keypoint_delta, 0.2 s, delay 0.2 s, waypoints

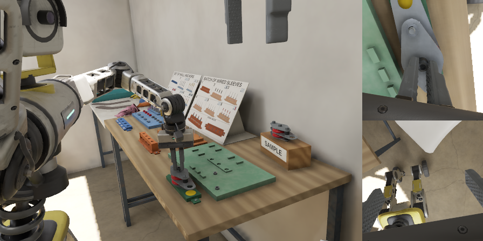R 88 -2 362, 0 100 0, 18 0 -98, 110. L -43 396 850, 0 100 0, -100 0 9, 12. Base. Camera 1308, -2 27 96, 100 9 0

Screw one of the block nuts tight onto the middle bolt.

R501500500 L501501500521499515477499486 B500500500
